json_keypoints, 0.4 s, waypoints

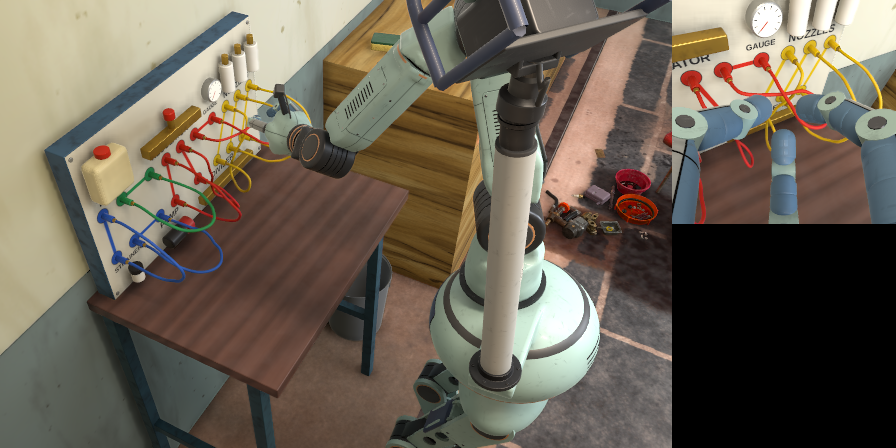R 489 -6 1170, 82 -49 -30, -58 -71 -40, 20, tips 0 -18 146, 16 9 147, -16 9 147. Base. Camera -132 911 1948, 32 -64 -70, -89 -45 1
{"arm": {"points": [391.6, 53.1, 1206.2, 501.0, 8.1, 1177.9, 478.0, -20.1, 1161.8], "thumb": [0.0, -17.9, 146.3], "index": [15.5, 9.1, 146.8], "middle": [-15.6, 8.6, 147.0]}, "base": [0.0, 0.0, 0.000]}

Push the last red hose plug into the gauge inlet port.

{"arm": {"points": [386.5, 55.2, 1209.4, 495.6, 9.7, 1180.8, 472.5, -18.3, 1164.8], "thumb": [0.0, -18.0, 146.3], "index": [15.3, 8.9, 146.1], "middle": [-16.1, 8.7, 147.2]}, "base": [0.3, 0.0, 0.000]}
